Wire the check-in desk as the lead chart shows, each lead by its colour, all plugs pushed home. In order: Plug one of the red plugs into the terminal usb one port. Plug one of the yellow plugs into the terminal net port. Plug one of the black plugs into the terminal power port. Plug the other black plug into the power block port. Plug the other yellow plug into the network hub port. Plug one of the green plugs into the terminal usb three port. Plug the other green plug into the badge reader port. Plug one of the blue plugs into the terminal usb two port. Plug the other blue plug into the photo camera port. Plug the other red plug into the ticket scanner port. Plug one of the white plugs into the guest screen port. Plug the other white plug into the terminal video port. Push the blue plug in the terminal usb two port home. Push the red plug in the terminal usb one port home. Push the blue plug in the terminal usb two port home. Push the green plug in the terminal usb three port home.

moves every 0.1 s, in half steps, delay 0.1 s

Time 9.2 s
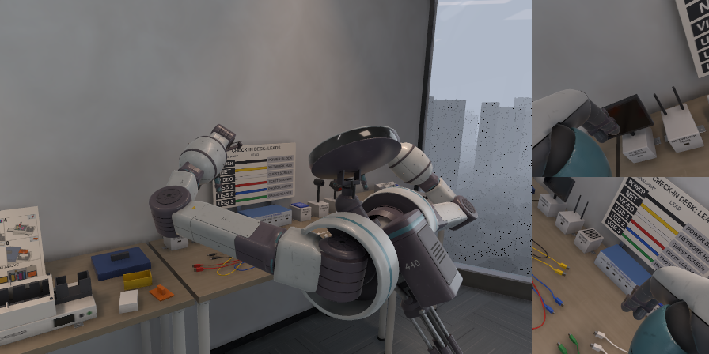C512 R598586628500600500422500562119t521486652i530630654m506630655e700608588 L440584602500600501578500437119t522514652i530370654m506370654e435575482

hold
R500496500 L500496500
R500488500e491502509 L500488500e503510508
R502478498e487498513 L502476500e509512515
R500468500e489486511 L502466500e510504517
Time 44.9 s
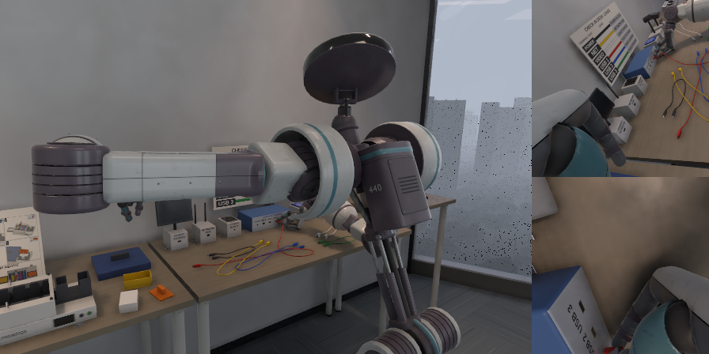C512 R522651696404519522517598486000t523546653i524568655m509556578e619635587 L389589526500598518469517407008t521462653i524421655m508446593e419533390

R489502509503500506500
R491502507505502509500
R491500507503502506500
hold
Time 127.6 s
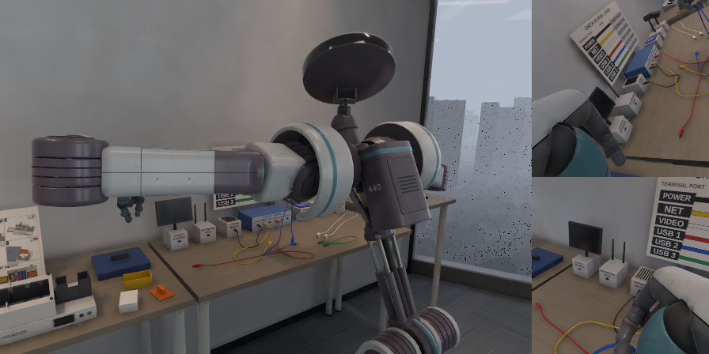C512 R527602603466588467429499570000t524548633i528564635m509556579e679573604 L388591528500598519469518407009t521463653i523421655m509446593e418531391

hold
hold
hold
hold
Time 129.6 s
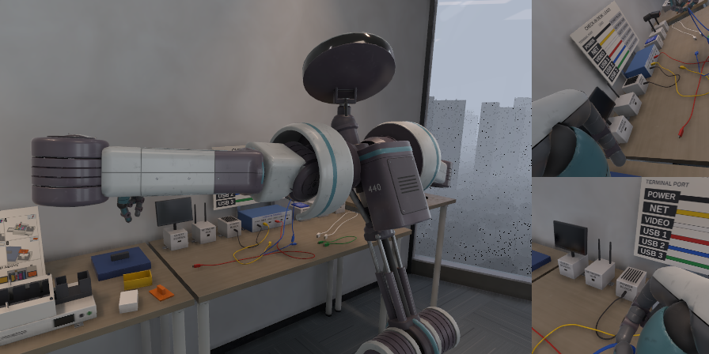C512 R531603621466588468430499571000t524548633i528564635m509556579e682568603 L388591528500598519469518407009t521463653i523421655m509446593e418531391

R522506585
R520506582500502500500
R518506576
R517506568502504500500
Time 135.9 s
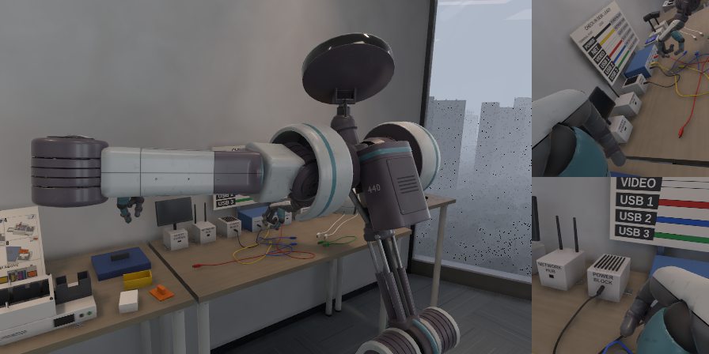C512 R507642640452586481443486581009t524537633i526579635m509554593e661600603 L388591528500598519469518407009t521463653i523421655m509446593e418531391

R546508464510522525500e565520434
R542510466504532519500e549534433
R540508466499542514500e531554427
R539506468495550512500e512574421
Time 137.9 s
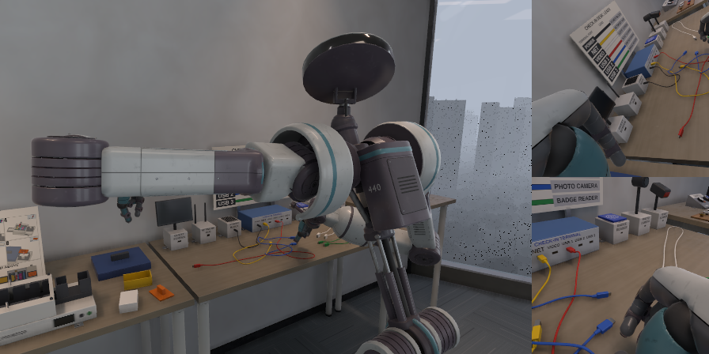C512 R539648619458588522544498590009t524537633i526579635m509554593e658636566 L388591528500598519469518407009t521463653i523421655m509446593e418531391

R485514509500514500500
R472526515500522500500
R464536518500528498500
R466540517500526498500e427532491
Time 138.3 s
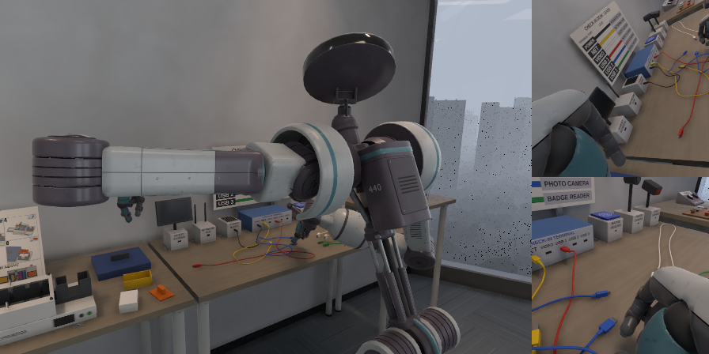C512 R536651621460588526553499585009t524537633i526579635m509554593e651641565 L388591528500598519469518407009t521463653i523421655m509446593e418531391

R473538513500516500500e452520495
R485530509500508500500e476510496
R494520503
R498508502
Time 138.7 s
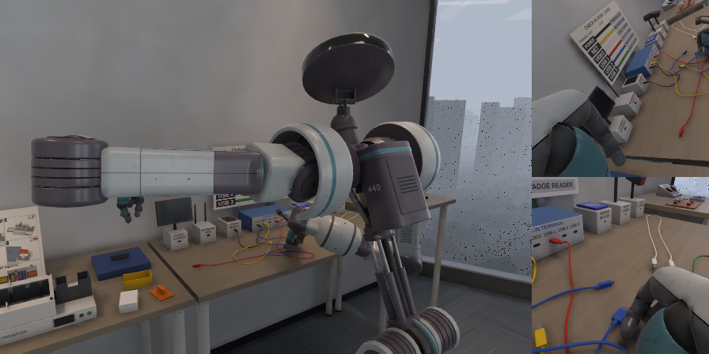C512 R530659624465588531564499577009t524537633i526579635m509554593e639646563 L388591528500598518469517407009t521463653i523421655m509446593e418531391

hold
R500500500
hold
hold
R500502500
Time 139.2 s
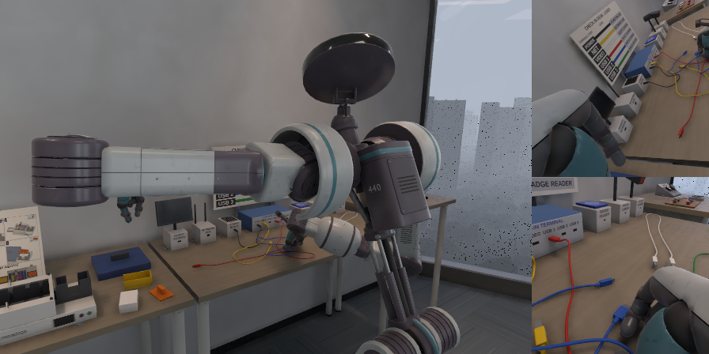C512 R530660624465588531564498577009t524537633i526579635m509554593e639646563 L388591528500598519469518407009t521463653i523421655m509446593e418531391

R500506500
R500508500
R500508500
R500506500
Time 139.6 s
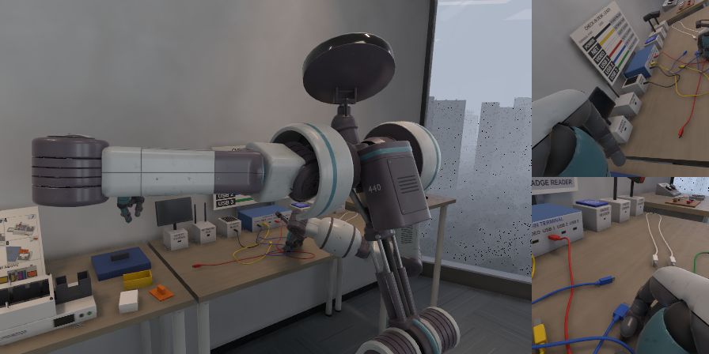C512 R530662624465588531564498577009t524537633i526579635m509554593e639646562 L388591528500598519469518407009t521463653i523421655m509446593e418531391

R500506500
R500506500
R502508500
R500500500t500500501
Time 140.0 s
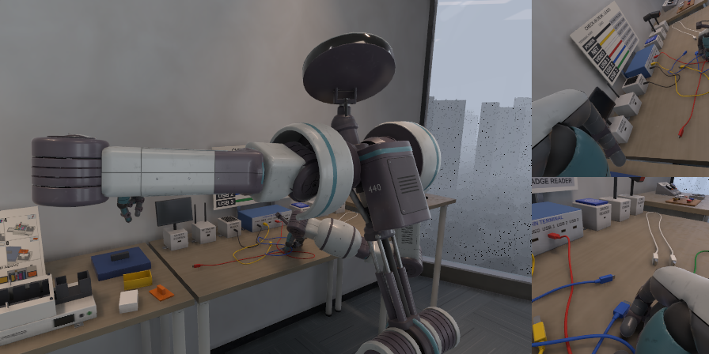C512 R530663624464588531564498577009t525537632i526579635m509554593e639646562 L388591528500598519469518407009t521463653i523421655m509446593e418531391

Rt499501501
hold
hold
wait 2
Rt499503500i500497500
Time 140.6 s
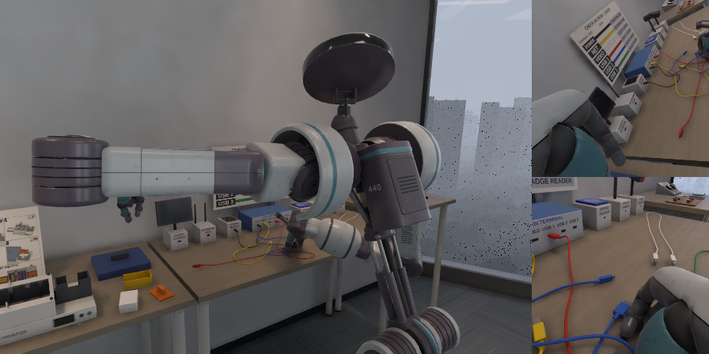C512 R530662624465588531564499577008t525538633i526579635m509554593e639647562 L388591528500598519469518407009t521463653i523421655m509446593e418531391

Rt499504500i500495500
hold
Rt500503500i501495500
Rt500503500i501495500
Ri501495500
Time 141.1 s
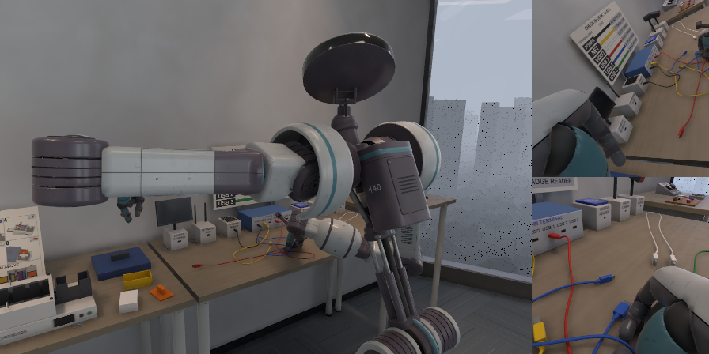C512 R530662624465588531564499577001t524542633i527573635m509554593e639647562 L388591528500598519469518407009t521463653i523421655m509446593e418531391

Rt499503500i500495500
Rt499503500i500495500
Rt500504500i501495500
Rt500504500i501495499
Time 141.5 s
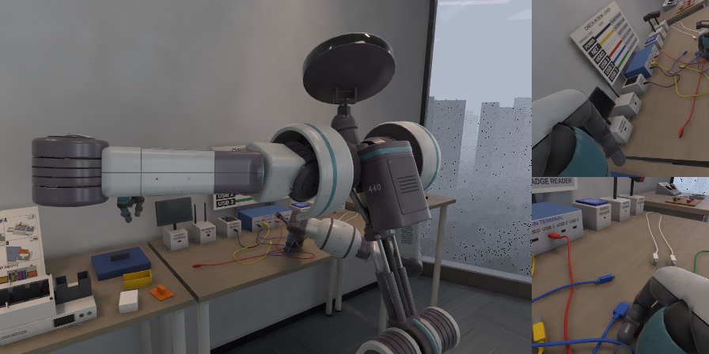C512 R530662624465588531564498577000t524545633i527568636m509554593e639647562 L388591528500598519469518407009t521463653i523421655m509446593e418531391

Rt500505500i501495499
Rt500500499i500499499
Rt500503498i500497498m500500499
Rt500505497i501495497m500500496
Rt500507497i501493496
Ri501494497m500500496
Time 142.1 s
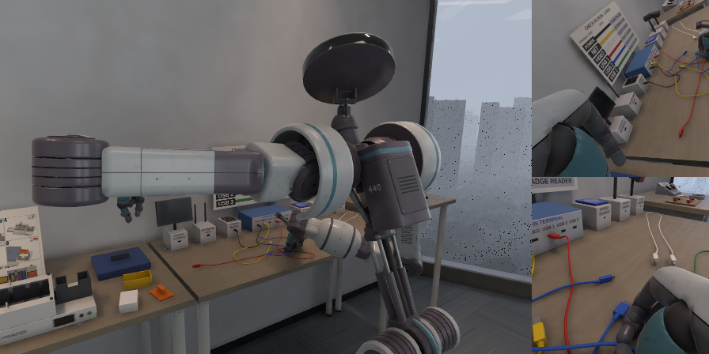C512 R530662624465588531564498577000t525546633i528565635m509554591e639647562 L388591528500598519469518407009t521463653i523421655m509446593e418531391

Rm500500496
Rm500500496
Rt500504498i501496498m500500496
Rt500502499i501498499m500500496
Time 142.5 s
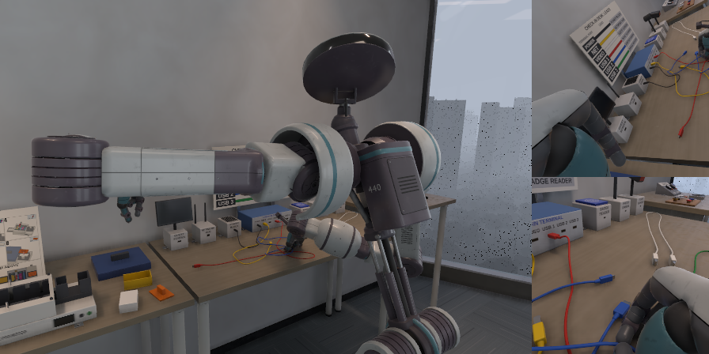C512 R530662624465588531564498577000t525547633i528564635m509554586e639647562 L388591528500598519469518407009t521463653i523421655m509446593e418531391

Rm500501497
Rm500501499
Ri500497499
Rm500500501
hold
R500498500
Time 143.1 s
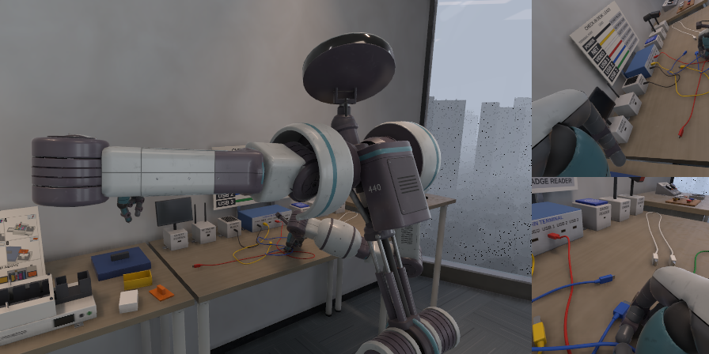C512 R530662624465588531564498577000t525546633i528564635m509555583e639647562 L388591528500598519469518407009t521463653i523421655m509446593e418531391

R500492500
R498478498500498500500
R496462498m500500501
R491448493500496500500e482496520
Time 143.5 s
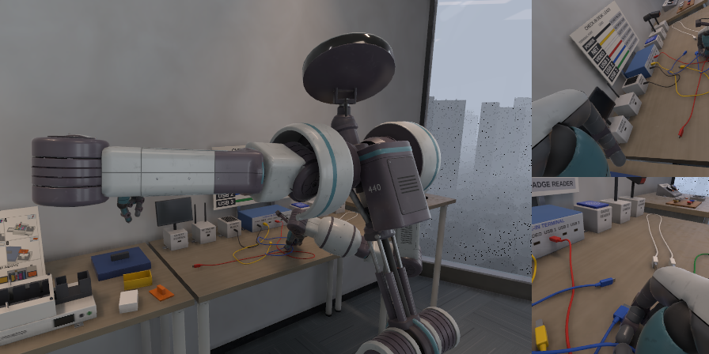C512 R530658624464588531563498578000t525546633i528564635m509555583e638646563 L388591528500598519469518407009t521463653i523421655m509446593e418531391

R479438486500496500500e469496525
R464436478500496500500e449500523
R443442468500496500500t500504499e428504521
R430458459498494498500i501496498m500500498e416508514
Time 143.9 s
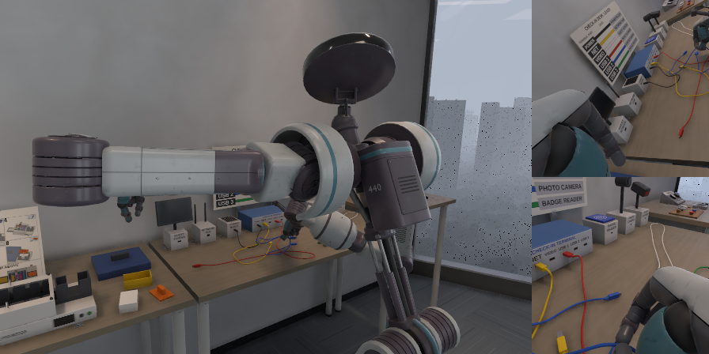C512 R524646620463588530561498579000t525546633i528564635m509555584e632646566 L388591528500598519469518407009t521463653i523421655m509446593e418531391

R420472456500494498500i501497498e407520489
R418486454500494500500t500503499e402530460
R416496451i500497498e404528450
R416506453500496500500m500500501e418518460
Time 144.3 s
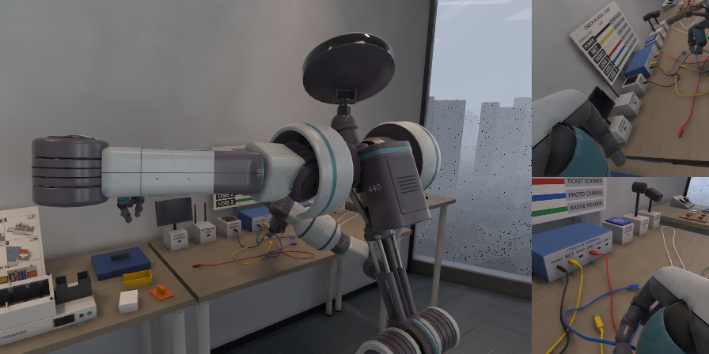C512 R507641610463588528558498582000t525547633i529565636m509555582e613650564 L388591528500598518469517407009t521463653i523421655m509446593e418531391

R416516457500494500500e430510473
R420532460500494500500e444508476
R423540464500494502500e454506477
R433548471500494502500e464504476
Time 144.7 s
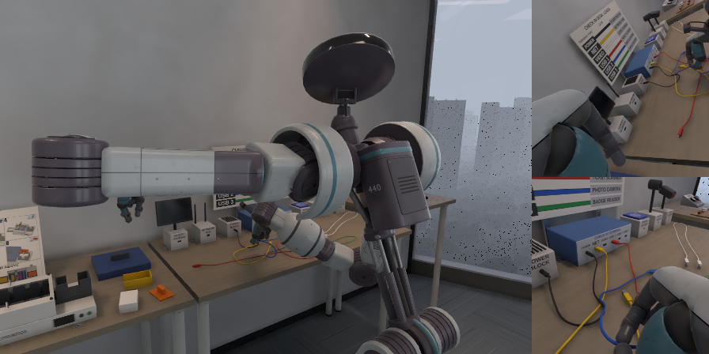C512 R489646601462589527555498584000t525547633i528565636m509555583e597653557 L388591528500598518469517407009t521463653i523421655m509446593e418531391

R444552478t500504498i501496498e476504478
R459544484500496502500m500500499
R475530489t500505498i501495497m500500497
R488518495
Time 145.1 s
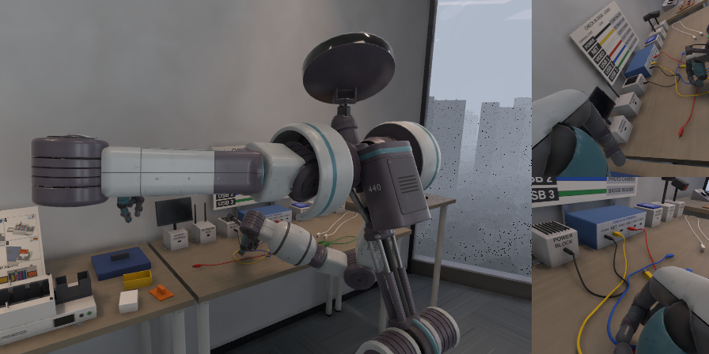C512 R478656596461589526552498585000t525547633i528565636m509555582e590654552 L388591528500598518469518407009t521463653i523421655m509446593e418531391

Rm500501497
R500502500t500503499i501497499m500500499
Rt500502499m500500502
Rm500499503
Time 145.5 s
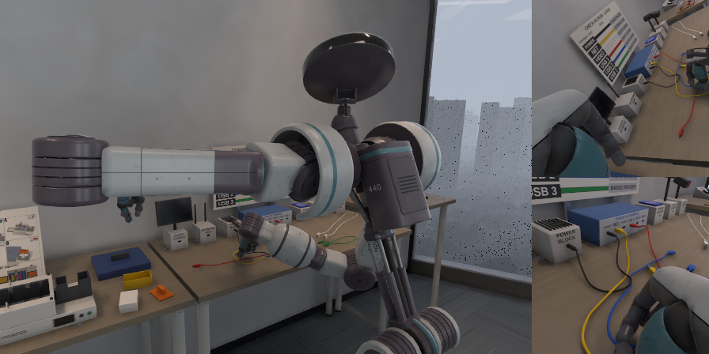C512 R477657596461588525552499585000t525547633i528565636m509555579e590654551 L388591528500598519469518407009t521463653i523421655m509446593e418531391

Ri500497498m500500503
Rm500500502
hold
Rt500502499i500498499m500500502
Rt500498499i500504499m500499504
Rt500493500i499511500m500499506
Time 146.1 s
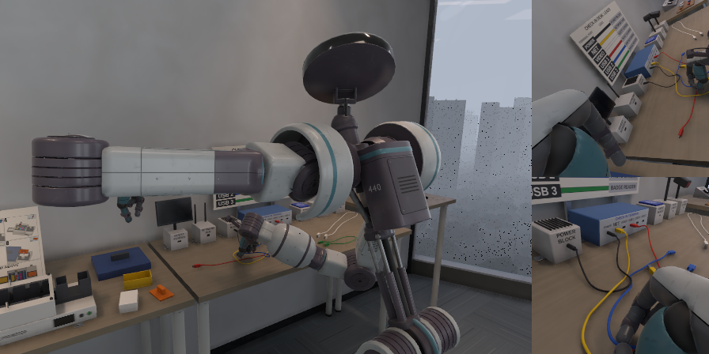C512 R477657596461588525552499585000t525546633i528565636m509555583e590654551 L388591528500598519469518407009t521463653i523421655m509446593e418531391

Rt500491500i499513500m500501505
Rt500492500i499511500m500500506
Rt500496500i499505500
hold
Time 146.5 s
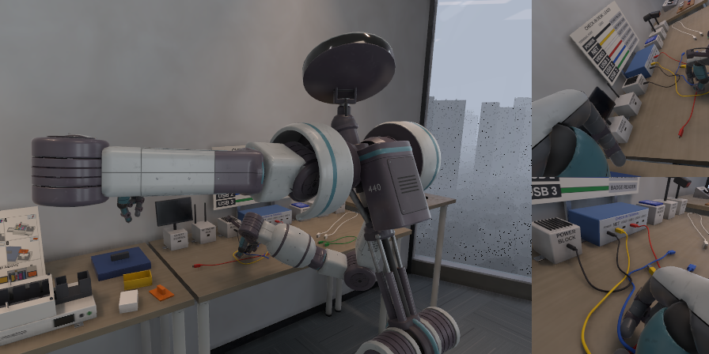C512 R477657596461588525552499585009t524537633i527579635m509554591e590654551 L388591528500598519469518407009t521463653i523421655m509446593e418531391

hold
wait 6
R500492500
R500476500
R509450507e492492519
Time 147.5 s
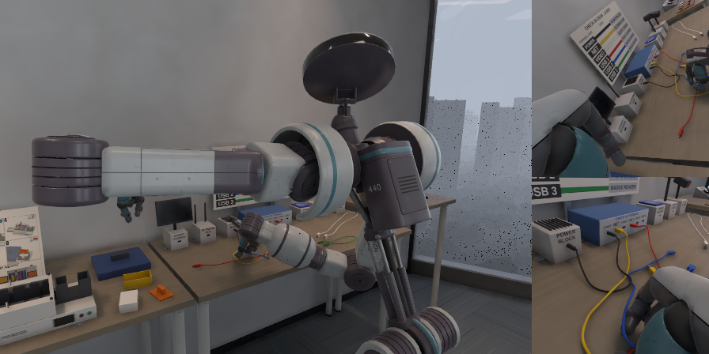C512 R477656596461588525552499585010t524537633i526579635m509554593e589654551 L388591528500598519469518407009t521463653i523421655m509446593e418531391

R530422517e498488536
R553410531502492498500e521484548
R574418544505480494500e558484558
R587432551507468491500e583492538
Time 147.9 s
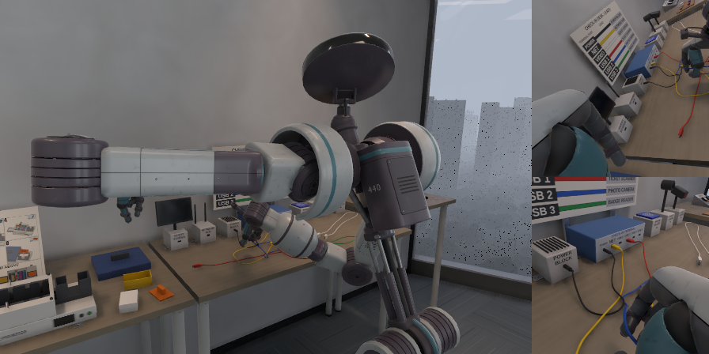C512 R483642599460588525550498586010t524537633i526579635m509554593e591652558 L388591528500598519469518407009t521463653i523421655m509446593e418531391

R591446553507460489500e603492532
R587454551509458489500e622476548
R585458551511456489500e637460560
R584464549511452489500e647448557
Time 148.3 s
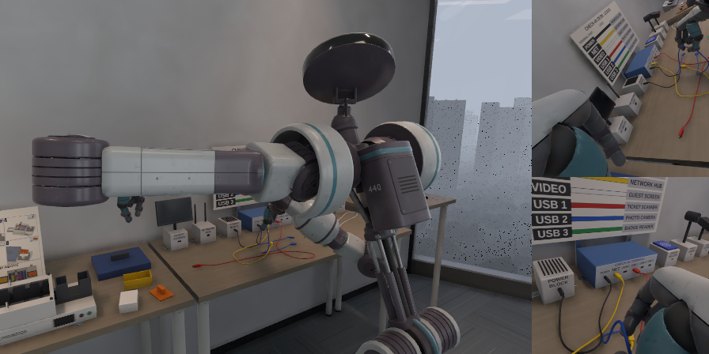C512 R502629610461590520524489596010t524537633i526579635m509554593e612648568 L388591528500598519469518407009t521463653i523421655m509446593e418531391

R582466548511450489500e653436554
R582464548511450489500e658420548
R580466546511450489500e659404540
R578466544509448491500e656392530
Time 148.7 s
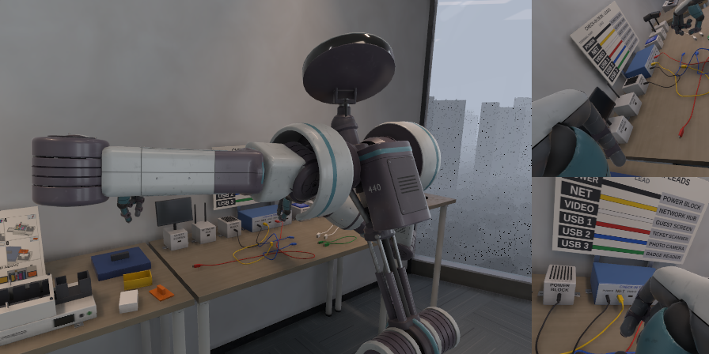C512 R522620622464592514482479596010t524537633i526579635m509554593e652629583 L388591528500598519469518407009t521463653i523421655m509446593e418531391

R574468544509448491500e634406507
R574468544509450491500e621404498
R574468546509452489500
R576468546511452489500e610368503
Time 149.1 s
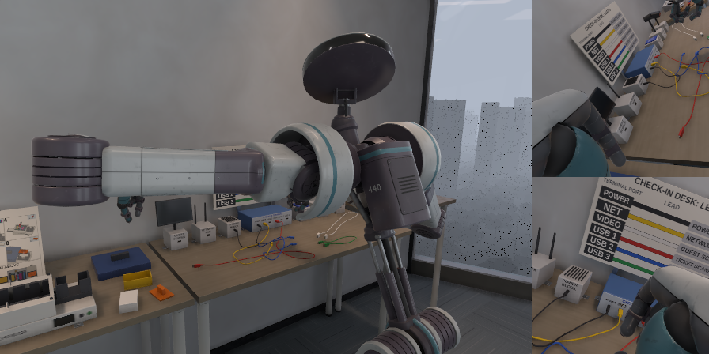C512 R536614629468594509450475583010t524537633i526579635m509554593e673613584 L388591528500598519469518407009t521463653i523421655m509446593e418531391

R578468548509450491500e591384491
R580468548509450491500e579378492
R582464548509452489500e571364497
R583464551509452489500e553378497
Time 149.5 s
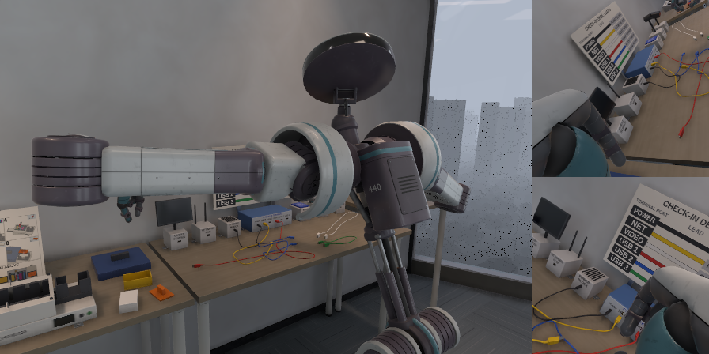C512 R552607639474596506421475556010t524537633i526579635m509554593e693586584 L388591528500598519469518407009t521463653i523421655m509446593e418531391

R585462553509454491500e535418491
R589464555507458491500e517468492
R597460558507460491500
R597462556505466490500
